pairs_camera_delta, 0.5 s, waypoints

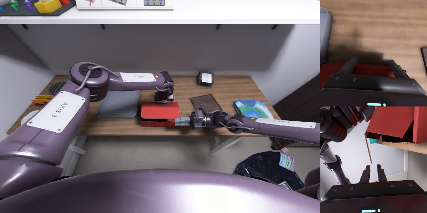R 87 80 564, -99 9 10, 13 67 74, 20. L 27 -45 771, 0 18 98, 100 0 0, 97. Base. Head 0 54. Camera 681, 0 -58 -82

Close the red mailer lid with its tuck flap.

R: position x=-26 y=-4 z=+8 rotation rx=-10.5 ry=+22.8 rz=-25.1 grip=-20 | L: position x=+0 y=+1 z=+2 rotation rx=+0.2 ry=+0.0 rz=+0.0 | base forward=+0 left=+0 turn_left=+0.0 | head pan=-0.1 tilt=+0.0
